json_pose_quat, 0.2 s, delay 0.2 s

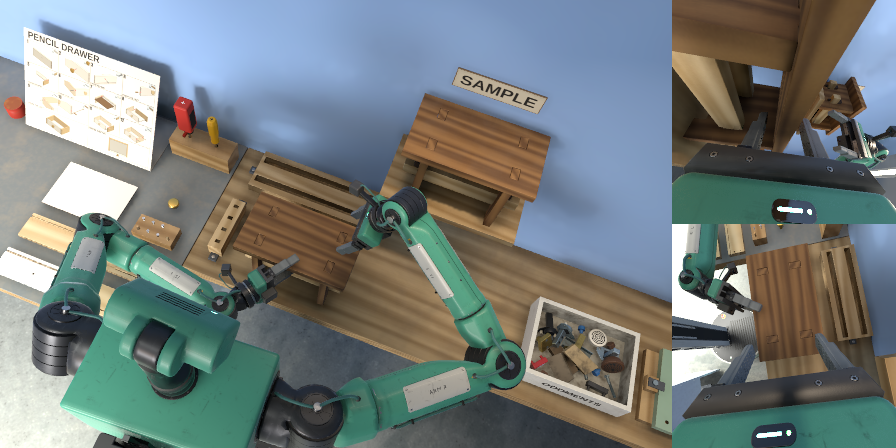R 518 -201 320, 3 47 -88, 100 -6 1, 89. L 463 -86 169, 81 -59 2, -2 0 100, 48. Base. Camera -134 -253 1541, 48 6 -88, 29 -95 9
{"right": {"position": [0.518, -0.201, 0.320], "rotation": [0.166, -0.706, -0.664, -0.180], "gripper": 0.089}, "left": {"position": [0.463, -0.086, 0.169], "rotation": [0.635, 0.626, 0.314, 0.326], "gripper": 0.048}, "base": [0.000, 0.000, 0.000]}

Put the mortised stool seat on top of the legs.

{"left": {"position": [0.414, -0.113, 0.169], "rotation": [0.661, 0.654, 0.250, 0.270]}}
